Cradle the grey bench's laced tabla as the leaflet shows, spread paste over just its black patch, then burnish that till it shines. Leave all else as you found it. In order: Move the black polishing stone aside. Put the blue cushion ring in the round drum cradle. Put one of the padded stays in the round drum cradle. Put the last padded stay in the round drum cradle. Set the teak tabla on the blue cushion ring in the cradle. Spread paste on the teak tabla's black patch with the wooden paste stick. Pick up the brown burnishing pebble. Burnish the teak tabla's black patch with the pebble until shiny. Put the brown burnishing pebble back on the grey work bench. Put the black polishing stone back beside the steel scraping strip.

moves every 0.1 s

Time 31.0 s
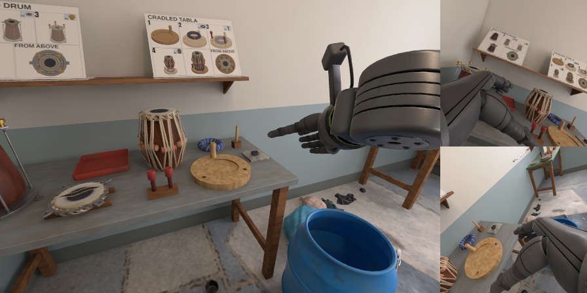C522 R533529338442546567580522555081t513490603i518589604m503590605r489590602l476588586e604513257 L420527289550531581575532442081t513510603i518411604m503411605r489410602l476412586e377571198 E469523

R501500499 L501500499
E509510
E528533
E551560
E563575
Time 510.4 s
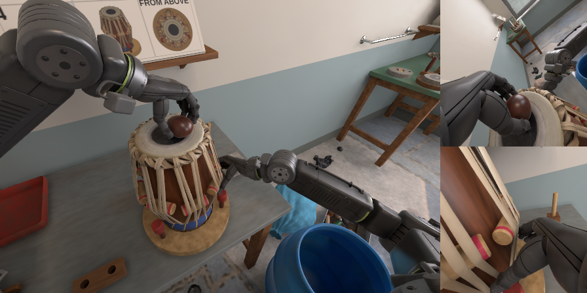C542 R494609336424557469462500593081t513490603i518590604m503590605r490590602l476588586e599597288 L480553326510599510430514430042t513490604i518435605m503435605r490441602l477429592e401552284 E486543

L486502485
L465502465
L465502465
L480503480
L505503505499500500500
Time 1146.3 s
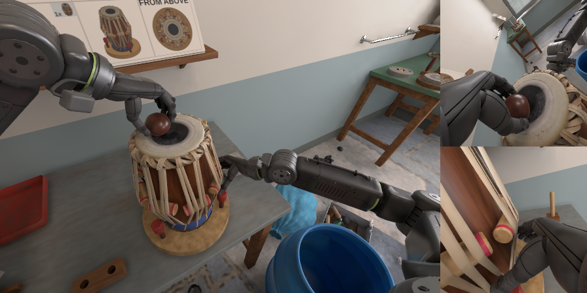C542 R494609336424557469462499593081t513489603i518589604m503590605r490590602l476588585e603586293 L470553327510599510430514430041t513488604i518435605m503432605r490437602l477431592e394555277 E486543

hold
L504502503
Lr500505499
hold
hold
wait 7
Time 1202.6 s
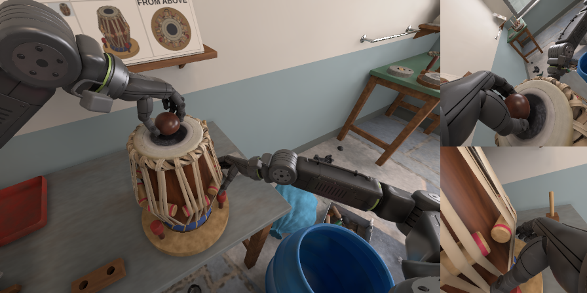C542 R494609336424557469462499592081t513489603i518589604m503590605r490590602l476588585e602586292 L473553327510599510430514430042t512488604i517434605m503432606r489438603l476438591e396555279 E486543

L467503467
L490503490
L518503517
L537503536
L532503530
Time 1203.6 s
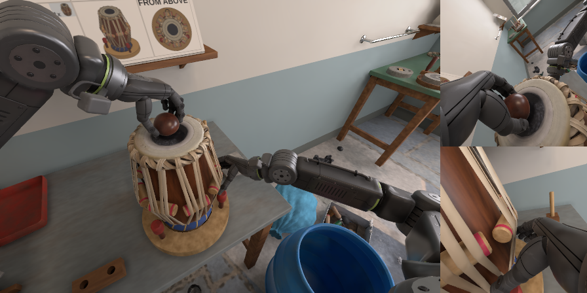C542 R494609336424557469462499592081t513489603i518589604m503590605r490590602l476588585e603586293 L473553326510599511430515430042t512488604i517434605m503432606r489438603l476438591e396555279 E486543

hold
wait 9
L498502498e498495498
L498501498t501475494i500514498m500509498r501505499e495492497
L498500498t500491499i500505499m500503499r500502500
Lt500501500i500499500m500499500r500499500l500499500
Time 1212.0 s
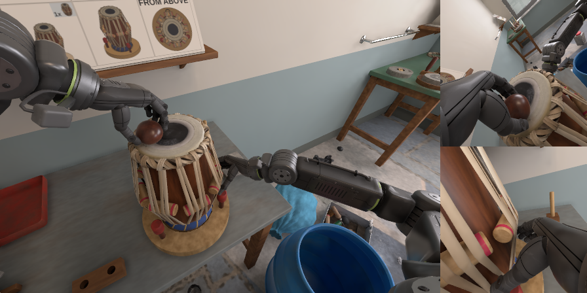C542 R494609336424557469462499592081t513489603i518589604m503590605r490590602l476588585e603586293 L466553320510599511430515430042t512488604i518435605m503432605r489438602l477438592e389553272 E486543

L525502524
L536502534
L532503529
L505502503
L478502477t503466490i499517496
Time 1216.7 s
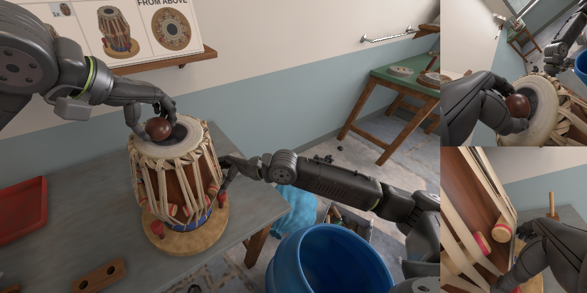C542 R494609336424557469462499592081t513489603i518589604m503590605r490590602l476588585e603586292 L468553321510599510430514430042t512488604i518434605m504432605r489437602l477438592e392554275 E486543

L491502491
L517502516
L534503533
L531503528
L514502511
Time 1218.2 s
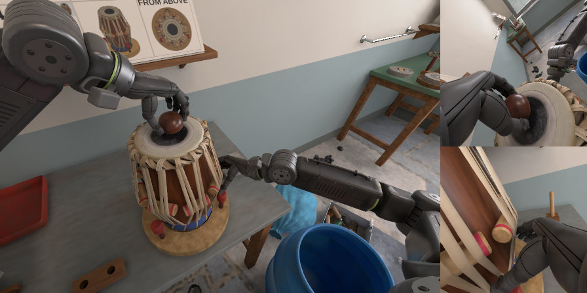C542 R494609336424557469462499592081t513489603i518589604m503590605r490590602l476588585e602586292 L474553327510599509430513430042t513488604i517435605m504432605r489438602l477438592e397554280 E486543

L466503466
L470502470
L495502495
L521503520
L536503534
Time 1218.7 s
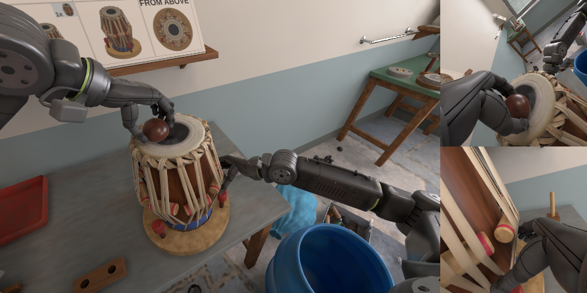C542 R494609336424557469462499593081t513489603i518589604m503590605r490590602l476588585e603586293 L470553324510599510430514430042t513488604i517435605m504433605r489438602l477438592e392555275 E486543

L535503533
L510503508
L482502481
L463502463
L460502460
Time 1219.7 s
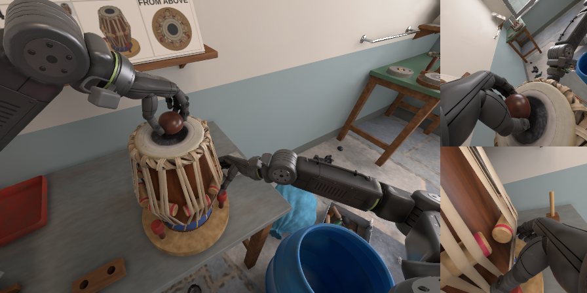C542 R494609336424557469462500593081t513489603i518589604m503590605r490590602l476588585e602586292 L476553329510599509430513430042t513488604i517435605m504433605r489438602l477438592e397554280 E486543

L488502485
L461502461
L453502454
L476502476t500467491m500512498
L508502506
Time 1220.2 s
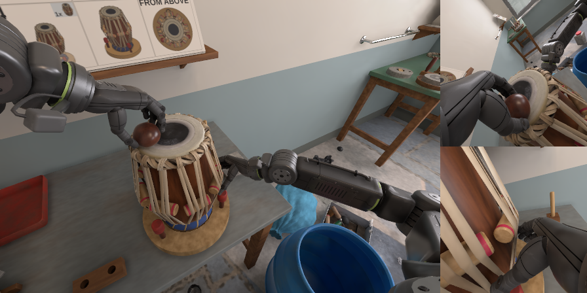C542 R494609336424557469462499593081t513489603i518589604m503590605r490590602l476588585e603586293 L466553319510599511430515430042t513488604i517435605m504433605r489438602l477438592e389555272 E486543

L534503532
L544503542
L526503524
L499502496t502465490i499516497
L472502471
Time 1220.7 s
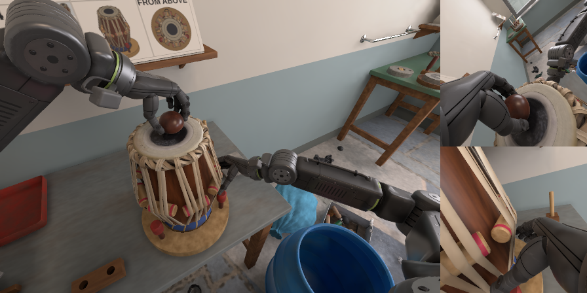C542 R494609336424557469462499592081t513489603i518589604m503590605r490590602l476588585e602586292 L474553327510599509430513430042t512488604i517435605m504432605r489437602l477438592e397553280 E486543

L460502460
L476502477
L502502502t503467490
L516502515
hold
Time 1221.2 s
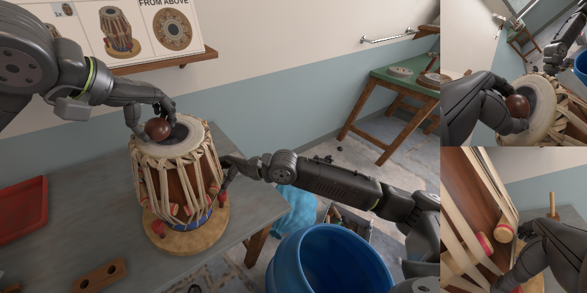C542 R494609336424557469462499593081t513489603i518589604m503590605r490590602l476588585e603586293 L470553322510599510430514430042t512488604i517435605m504433605r489438602l477438592e393555276 E486543

hold
hold
hold
Le499499499
hold
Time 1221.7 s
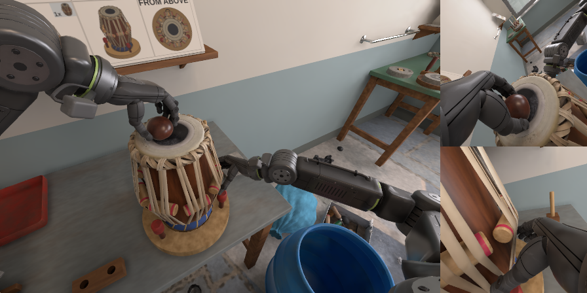C542 R494609336424557469462499592081t513489603i518589604m503590605r490590602l476588585e603586293 L471553323510599510430514430042t512488604i517435605m504433605r489438602l477438592e393554277 E486543

hold
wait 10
L503502502
L518502516
L530502527
L518503515
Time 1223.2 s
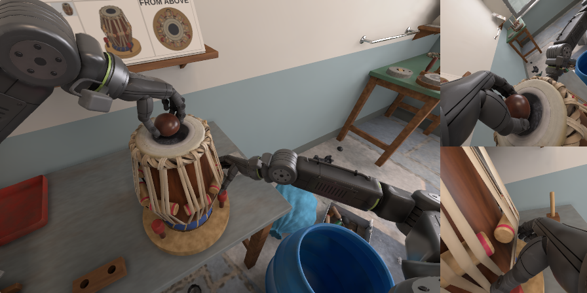C542 R494609336424557469462499593081t513489603i518589604m503590605r490590602l476588585e603586293 L475553328510599509430513430042t513488604i517435605m503433605r489438602l477438592e398553281 E486543

L494503491
L468502467
L459502459
L475502475
L501502500
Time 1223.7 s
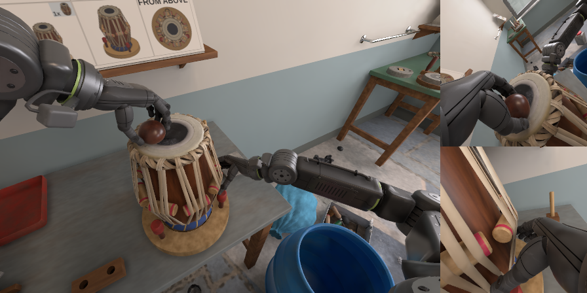C542 R494609336424557469462499592081t513489603i518589604m503590605r490590602l476588585e603586293 L467553319510599511430515430042t513488604i517434605m503432605r489437602l477438592e390555273 E486543

L527502526
L539502537
L527503524
L504502502
L478502477
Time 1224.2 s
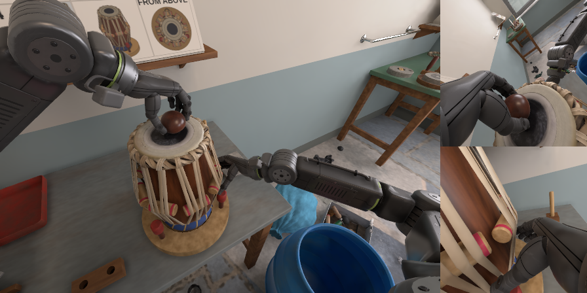C542 R494609336424557469462499593081t513489603i518589604m503590605r490590602l476588585e602586292 L476553328509599509430513430042t513488604i517435605m503432605r489438602l477438592e398553281 E486543

L464502465
L471502471t500468491i500518496m500513497
L490502490
L516502515
L533502531
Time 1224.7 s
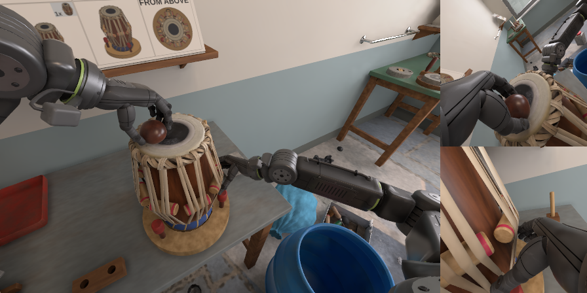C542 R494609336424557469462499593081t513489603i518589604m503590605r490590602l476588585e603586293 L469553321510599510430514430042t513488604i518435605m503433605r489438602l477438592e392555275 E486543

L530503528
L516503513
L490502488
L471502471
L468502469
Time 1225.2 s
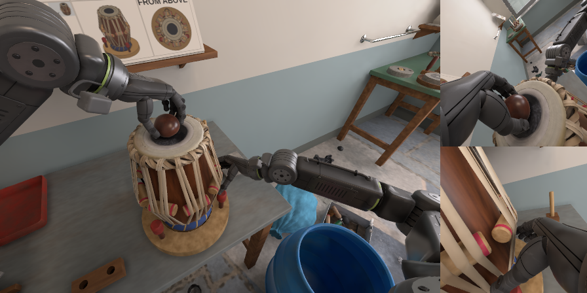C542 R494609336424557469462499592081t513489603i518589604m503590605r490590602l476588585e602586292 L472553324510599510430514430042t512489604i518436605m503433605r489438602l477438592e394554277 E486543

L479502479
L505502504
L527502526
L534503533
L526503524t502466490
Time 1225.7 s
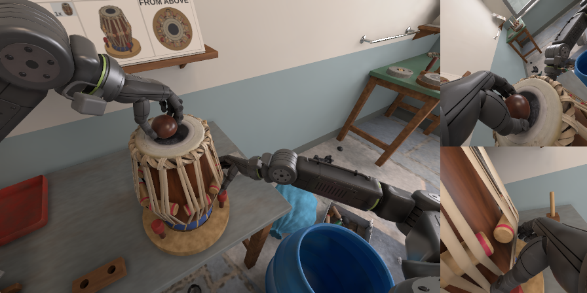C542 R494609336424557469462499593081t513489603i518589604m503590605r490590602l476588585e603586293 L474553326510599509430513430042t512489604i518436605m503433605r489438602l477438592e396554280 E486543

L500502498
L475502475
L464503464
L468502468
L494502494
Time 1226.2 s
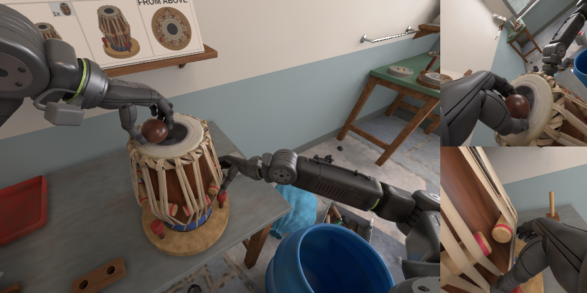C542 R494609336424557469462499592081t513489603i518589604m503590605r490590602l476588585e603586293 L468553319510599510430514430042t512488604i518435605m503433605r489437602l477438592e390555273 E486543

L521502520
L538502536
L538503535
L511502509
L481502480
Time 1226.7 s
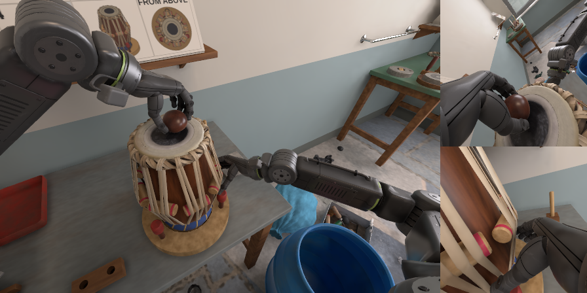C542 R494609336424557469462499593081t513489603i518589604m503590605r490590602l476588585e602586292 L477553329509599509430513430042t512488604i518436605m503433605r489438602l477438592e399553282 E486543

L460502460
L457502458
L483502483
L516502515
L541502539
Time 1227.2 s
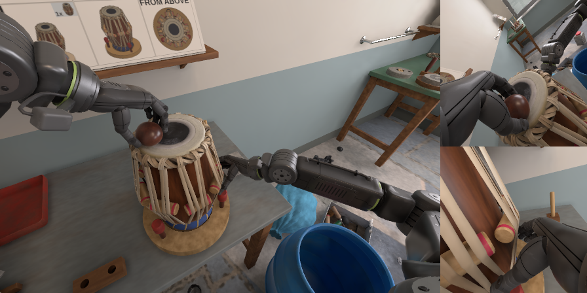C542 R494609336424557469462499593081t513489603i518589604m503590605r490590602l476588585e604586293 L468553320510599510430514430042t512488604i518436605m503433605r489438602l477438592e391555274 E486543

L546503543
L520502518
L488503486
L463503463
L457502457
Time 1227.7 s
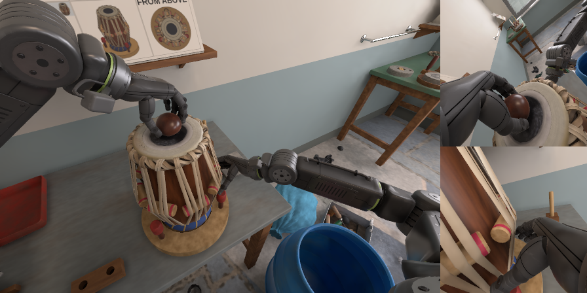C542 R494609336424557469462499592081t513489603i518589604m503590605r490590602l476588585e602586292 L472553324510599510430514430042t512488604i518435605m503432605r489437602l477438592e394554277 E486543

L479502480
L508502507
L519503518
L515503513
hold
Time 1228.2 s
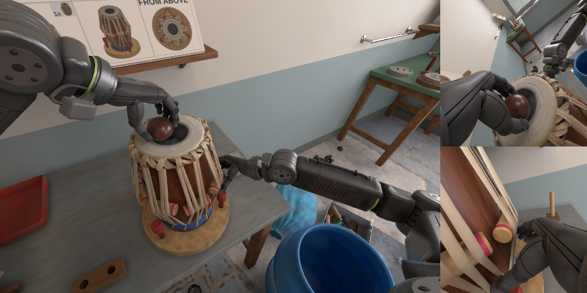C542 R494609336424557469462499593081t513489603i518589604m503590605r490590602l476588585e603586293 L471553323510599509430513430042t512488604i518436605m503433605r489437602l477438592e393554277 E486543

hold
L501503500
hold
hold
hold
hold
Lt503466490m501512497
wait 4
L501501500e497495498
L501500500t502474494i499512498m501509498r501504499e497494497
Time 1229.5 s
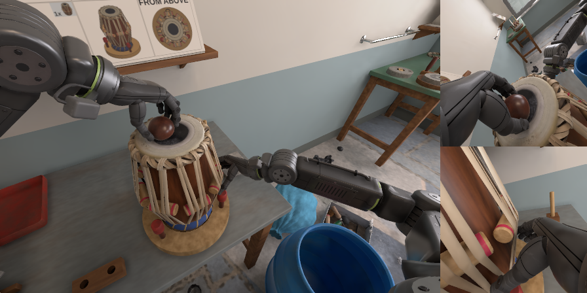C542 R494609336424557469462499592081t513489603i518589604m503590605r490590602l476588585e603586293 L471553323510599510430514430042t512488604i518436605m503433605r489438602l477438592e394554277 E486543

Lt501491499i499504499m500503499r500501500e497494497
Lt500501500i500499500m500499500r500499500l500499500
Li500499500r500498500l500498500
Lt500501500i500498500m500498500r500497500l500497500
Lt500501500i500497500m500497500r500497500l500497500
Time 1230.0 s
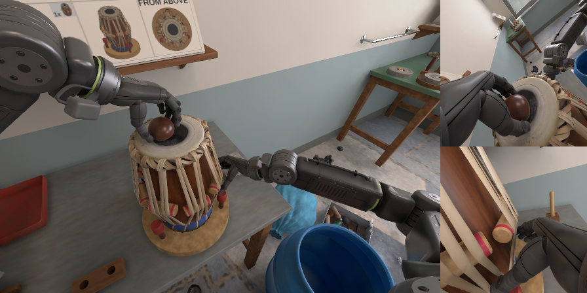C542 R494609336424557469462499592081t513489603i518589604m503590605r490590602l476588585e603586293 L472553323510599509430513430047t513492604i518434605m503431605r489435602l476436592e393552276 E486543

Lt500505499i500494500m500494500r500493500l500493500
Lt500506499i500494500m500494500r500491500l501491500
Lt500504500m500497500
Lt500501500m500500501
Lt500498501m500501500l500499500
Lm500501500l500498500
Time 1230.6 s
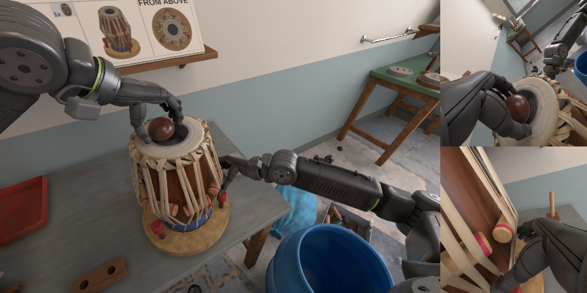C542 R494609336424557469462499592081t513489603i518589604m503590605r490590602l476588585e603586292 L472553323510599510430514430056t513496604i518427605m503426605r489426602l477426592e393552276 E486543

hold
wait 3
L499498499
L498498499501501500500e496496496
hold
hold
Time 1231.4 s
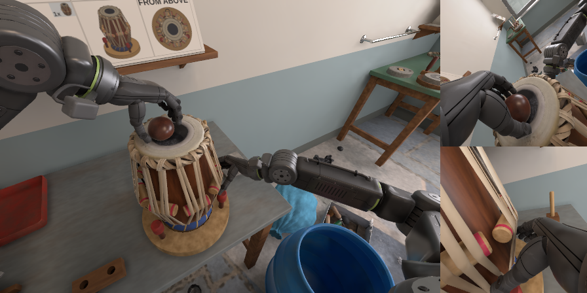C542 R494609336424557469462499592081t513489603i518589604m503590605r490590602l476588585e603586292 L471553323510599510429514430055t513495605i518427605m503427605r489426602l477425592e392551275 E486543

hold
hold
Lt500498500i500504500m500503500r500503500l500502500
L500499499t500495500i500506500m500505500r500505500l500504500
Lm500505500l499503500
Lt500496500i500505500m500505500r500505500l499500499
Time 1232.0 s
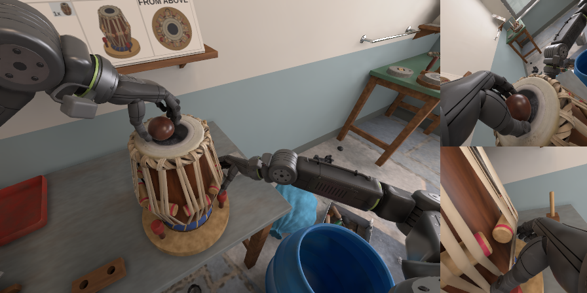C542 R494609336424557469462499592081t513489603i518589604m503590605r490590602l476588585e603586292 L471553323510599510429514431047t513492605i518432605m503431605r489430602l478431593e392550275 E486543

Lt500501500i500505500m500505500r500505500l499498498
Li500505500m500501500r500505500
Lt500493500i500502500m500501500r500505500l500503498
Lt501478497i499507499m500503499l500505499
Lt502466492i499513497m500508498
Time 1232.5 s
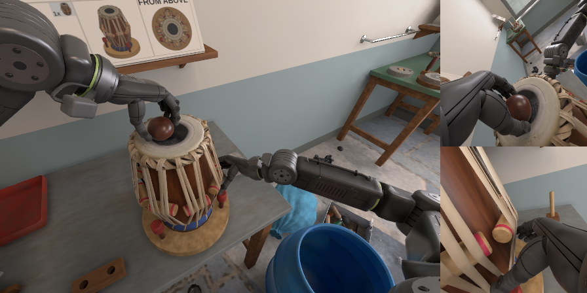C542 R494609336424557469462499592081t513489603i518589604m503590605r490590602l476588585e603586292 L471553323510599510429514431044t513490605i518435605m503433605r489437602l477433591e392550275 E486543

Lt503466491i499516497m500509498
Lt502467490i500519496m500513497r501505499l500503500
Li500520495l500504500
hold
Lm501513497
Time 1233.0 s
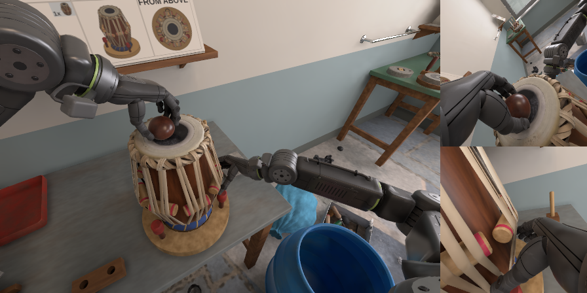C542 R494609336424557469462499592081t513489603i518589604m503590605r490590602l476588585e603586292 L471553323510599510429514431042t513488605i519435605m503433605r489438602l477439591e392550275 E486543

hold
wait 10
L500501499499499499500
L500502499
hold
L504502504
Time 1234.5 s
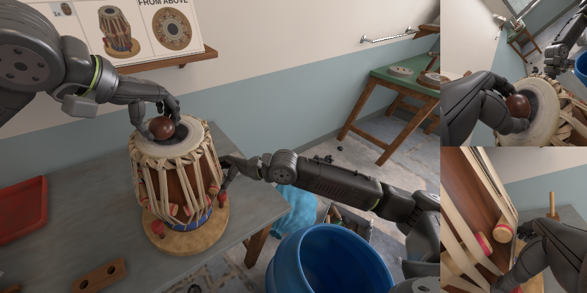C542 R494609336424557469462499592081t513489603i518589604m503590605r490590602l476588585e603586293 L471553323510599510430514430042t513488604i519435605m503433605r489438602l477439591e392551275 E486543

L520502518
L527502525
L511503508i498518496
L484503482
L461502461
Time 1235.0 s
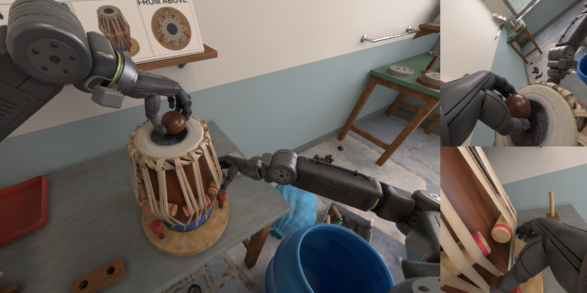C542 R494609336424557469462500592081t513489603i518589604m503590605r490590602l476588585e602586292 L475553327510599509430514430042t513488604i518435605m503433605r489438602l477439591e395550278 E486543

L459502459
L481502481
L511502510
L535502533
L539503537
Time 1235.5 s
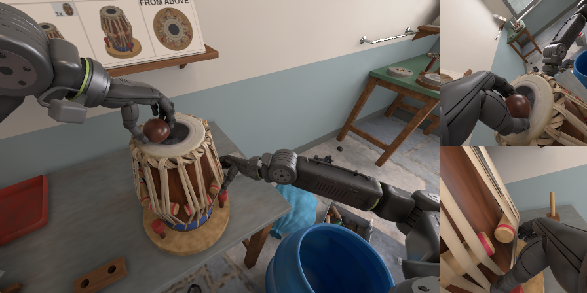C542 R494609336424557469462499593081t513489603i518589604m503590605r490590602l476588585e603586293 L471553323511599510430514430042t514489604i517435605m503433605r489438602l477439591e392552276 E486543

L520503517
L493503492
L469502469
L463502463
L478502477
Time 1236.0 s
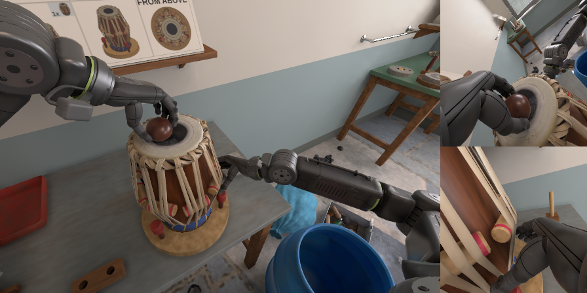C542 R494609336424557469462499592081t513489603i518589604m503590605r490590602l476588585e603586292 L469553320511599510430515430042t514488604i517435605m503433605r489438602l477439591e389552273 E486543

L502502501t500467491i500519496
L527502526
L536502534
L523503521
L500503498
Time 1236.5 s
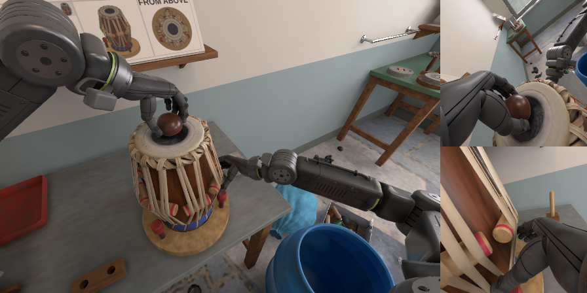C542 R494609336424557469462500593081t513489603i518589604m503590605r490590602l476588585e603586292 L475553327510599509430514430042t512489604i518436605m503434605r489438602l477439591e396551279 E486543

L475502475
L465502465
L475502475
L496502496
L522502521
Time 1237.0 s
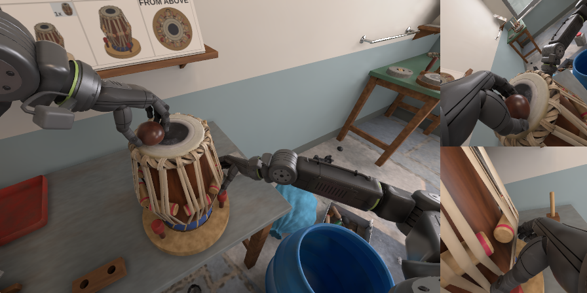C542 R494609336424557469462499593081t513489603i518589604m503590605r490590602l476588585e603586293 L468553319511599510430515430042t512489604i518436605m503433605r489438602l477439591e389553272 E486543

L533502532t503466490i499517496m501511498
L525502523
L505503502
L480502478
L468502467
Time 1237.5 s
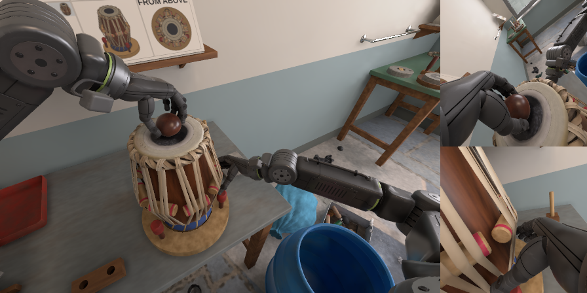C542 R494609336424557469462499592081t513489603i518589604m503590605r490590602l476588585e602586292 L473553324511599509430514430042t512488604i519435605m504432605r489437602l477439591e394552277 E486543

hold
L493502493t504467490m500513497r500505499
L519502518
L531502529
L521502519
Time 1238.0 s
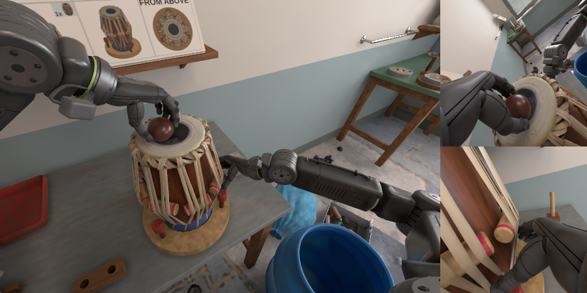C542 R494609336424557469462499593081t513489603i518589604m503590605r490590602l476588585e603586293 L472553324511599509430514430042t513489604i519436605m504433605r489438602l477439591e394552277 E486543

L504503502
hold
L495503494
hold
Li498519495
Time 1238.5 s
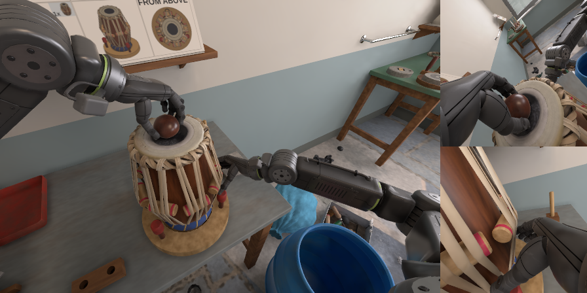C542 R494609336424557469462499592081t513489603i518589604m503590605r490590602l476588585e603586293 L473553324511599510430514430042t514488604i519435605m504433605r489438602l477439591e394552277 E486543

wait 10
Lt501468491
hold
hold
hold
hold
L488502488500500501500
L472502473
L473503473
